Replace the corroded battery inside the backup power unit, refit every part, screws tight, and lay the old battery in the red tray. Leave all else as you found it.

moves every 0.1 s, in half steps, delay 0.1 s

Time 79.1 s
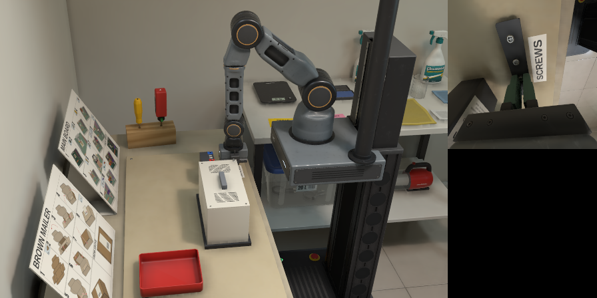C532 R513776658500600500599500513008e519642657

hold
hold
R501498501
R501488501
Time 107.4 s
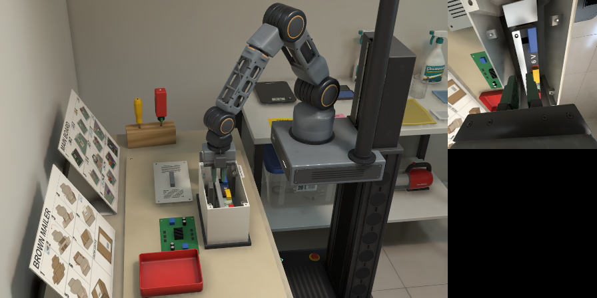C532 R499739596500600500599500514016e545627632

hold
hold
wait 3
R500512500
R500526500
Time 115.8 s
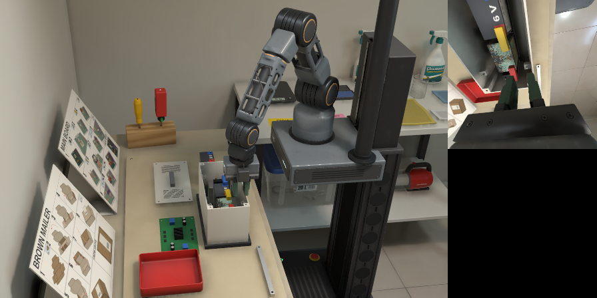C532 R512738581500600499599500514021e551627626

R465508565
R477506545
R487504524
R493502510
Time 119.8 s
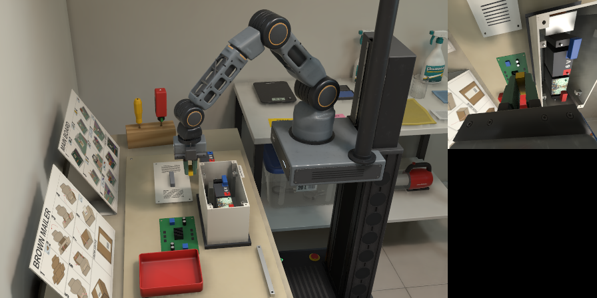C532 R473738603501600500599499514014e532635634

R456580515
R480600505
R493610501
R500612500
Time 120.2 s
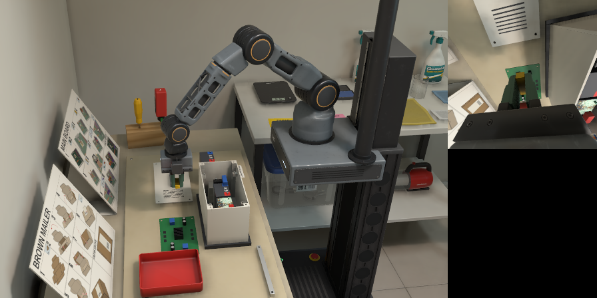C532 R467754605501600500599499514014e524644632

R503604500
R503584500
R501560499
R500540500
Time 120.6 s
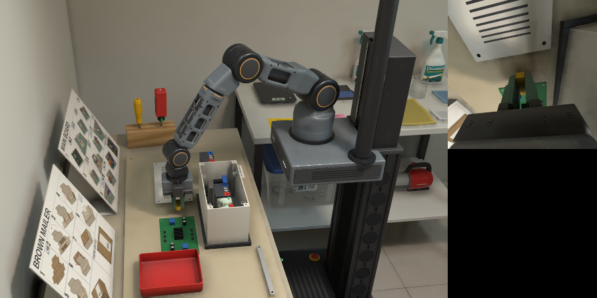C532 R467774606500600500599500514014e516658628

R500526500
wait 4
R500500500
hold
hold
hold
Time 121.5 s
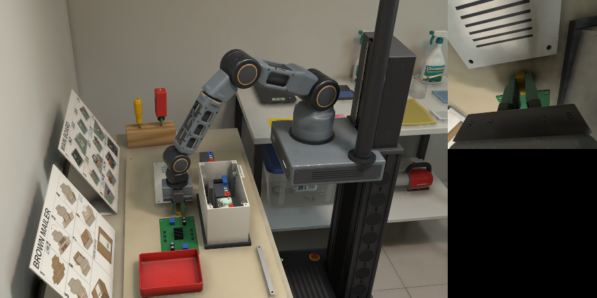C532 R467778605500600500599500514014e514662628

R500500500500500500516
hold
hold
hold
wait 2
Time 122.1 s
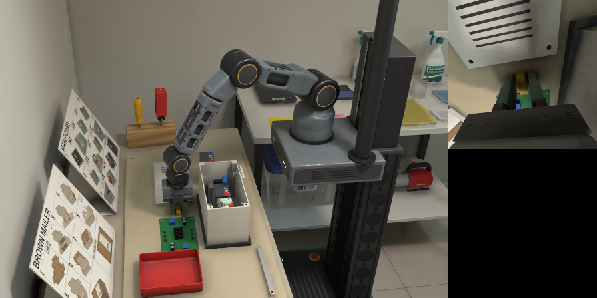C532 R467778605500600500599500514030e514662628

R500496500
R500488500
R500472500
R500448500
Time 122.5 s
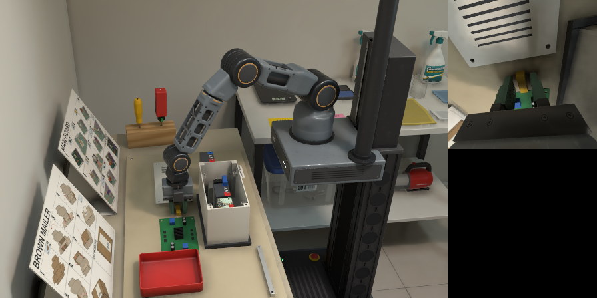C532 R467776605500600500599500514030e515660628

R500426500
R500408500
R504400499
R509396494
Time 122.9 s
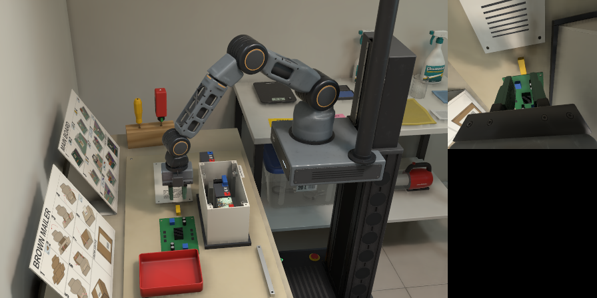C532 R467761605500600500599500514030e519651630

R519400485500500500491
R537414469
R557436456
R572462445
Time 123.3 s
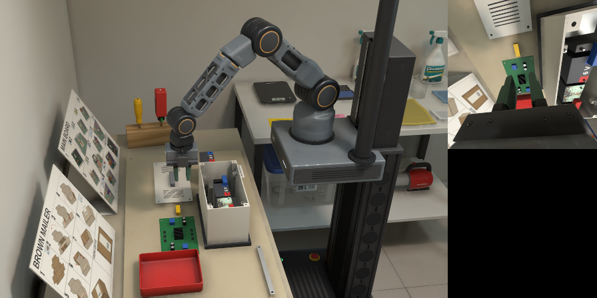C532 R474740600500600500599500514021e532636632

R580482439
R583494436
R584500435
R584502435
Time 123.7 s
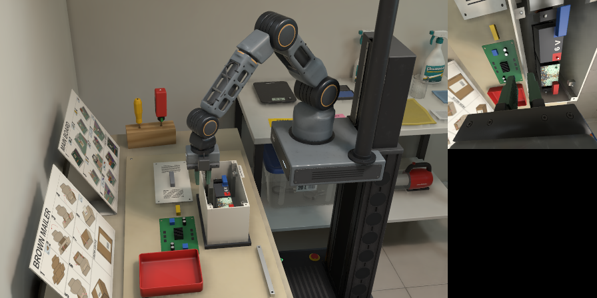C532 R491738587499600500599501514021e541632627

R582504438
R572506445
R557506456
R539506471
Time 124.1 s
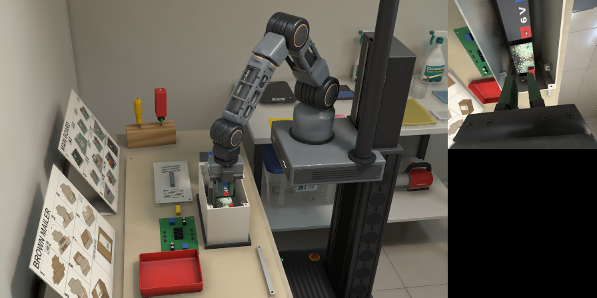C532 R505738576499600500599501514021e547631623

R523504483
hold
R501500499
hold
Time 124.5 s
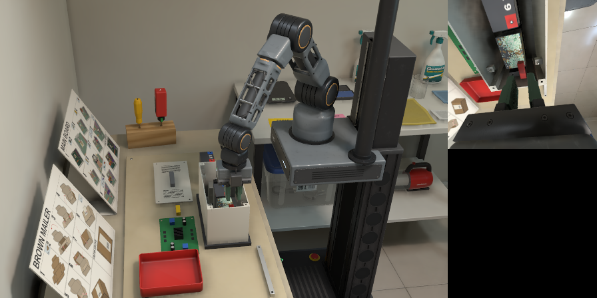C532 R509739573500600500599500514021e549631621

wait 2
R500512500
R499526501499502499500
R497544500
R497554500
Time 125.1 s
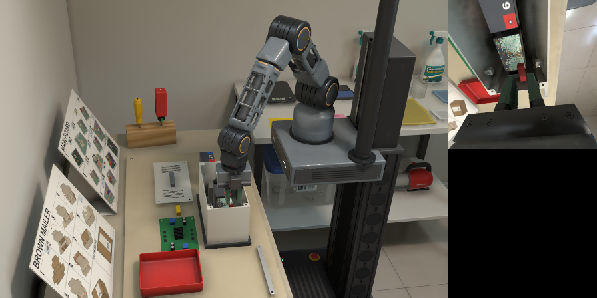C532 R509743573500600500599500513021e548632620

R500548500
R500532500
R500514500
hold
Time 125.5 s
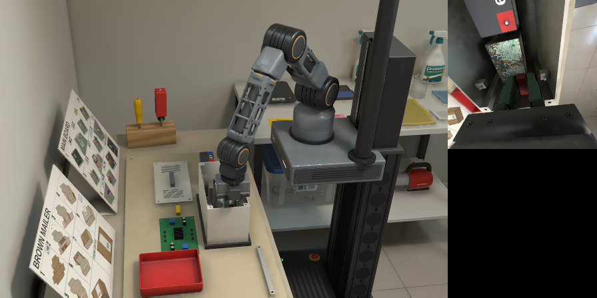C532 R509752573500600500599500513021e544637616

R500500500
R501500501500500500479
hold
hold
hold
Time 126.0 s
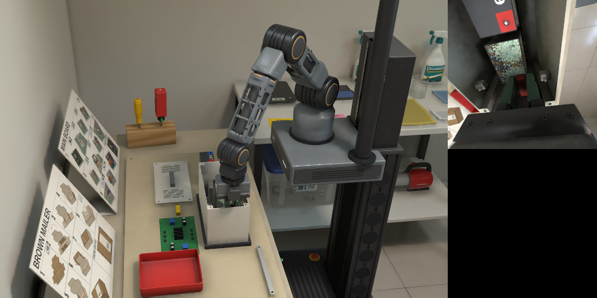C532 R509752573500600499599500513014e544637616

hold
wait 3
R499488501
R499472501
R499448501
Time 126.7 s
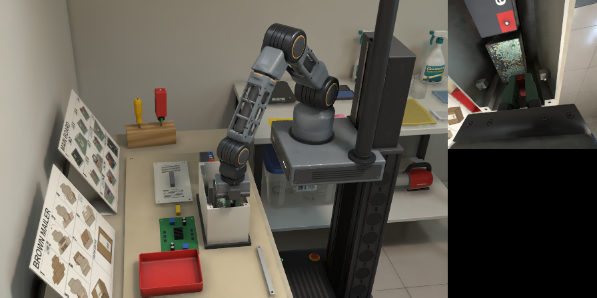C532 R509750573500600500599500513014e545637616

R496430501
R481436510
R460454522
R436478537
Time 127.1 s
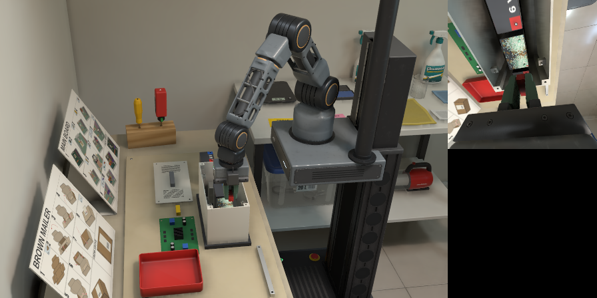C532 R507738574500600499599500513014e548631621

R414492550
R404500557
R399500556501500501500
R399500556
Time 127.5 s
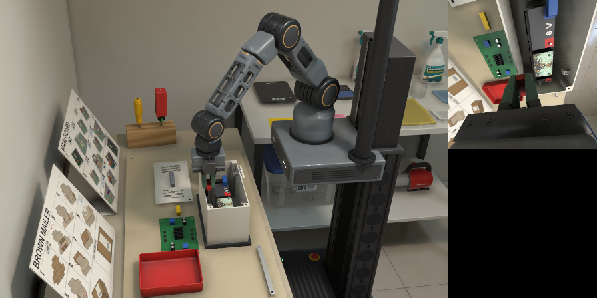C532 R489736584501600499599499513014e541632626

R399500556
R400500558
R400502558
R406510555
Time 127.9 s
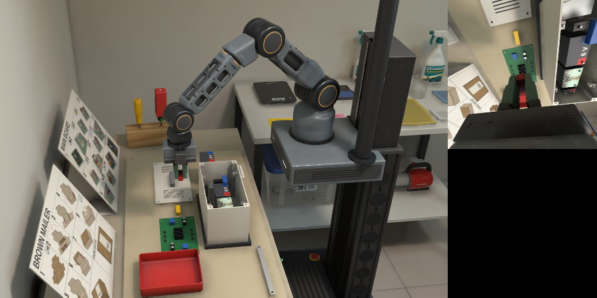C532 R468736596501600500599499513014e531638630

R414522550
R434550536
R460576522
R481602510
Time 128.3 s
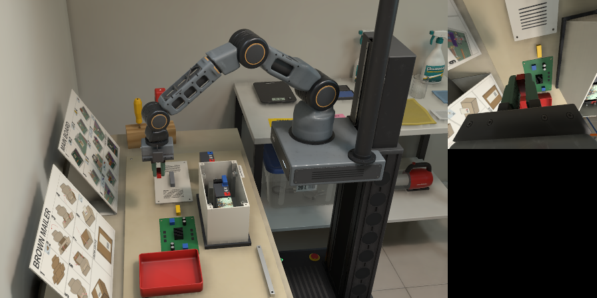C532 R451745606501600500599499513014e518651633

R494612503
R500610500
R501606499
R501586499
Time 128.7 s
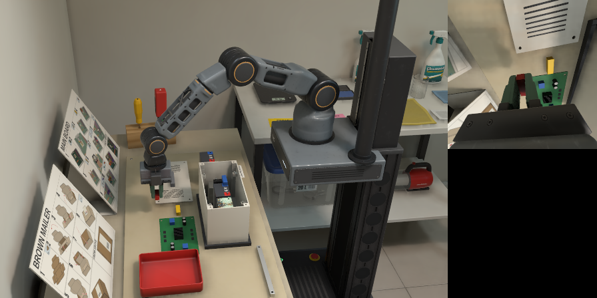C532 R450766606501600500599499513014e513661631

R501562499
R500538500
R500526500
R500512500
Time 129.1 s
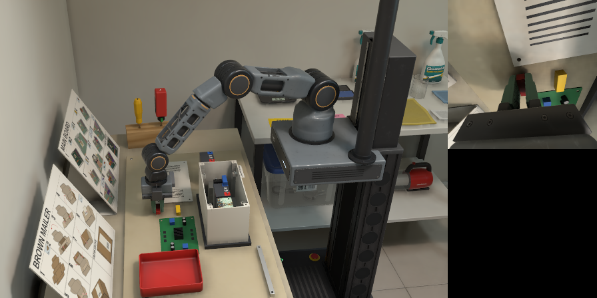C532 R450778606500600500599500513014e509672630

R500504500
hold
hold
R500500500
hold
hold
hold
R500500500500500500516
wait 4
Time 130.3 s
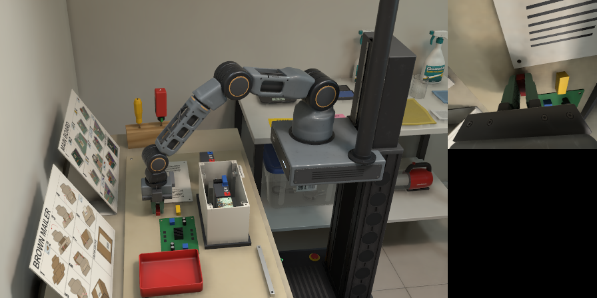C532 R450778606500600500599500513014e509672630

hold
hold
hold
R500496500
R500486500
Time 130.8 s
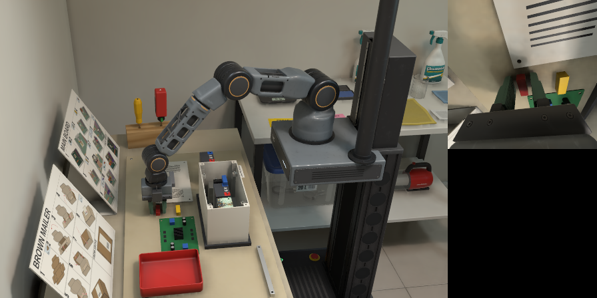C532 R450779606500600500599500513030e509672630

R500468500
R500444500
R500420500
R501400501
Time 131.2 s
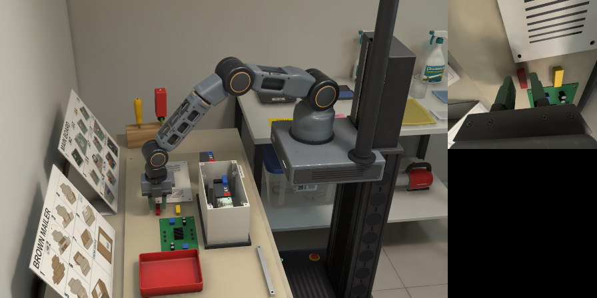C532 R450770606500600500599500513030e512664631

R504392499
R514394495
R531402486500498500525
R557422475
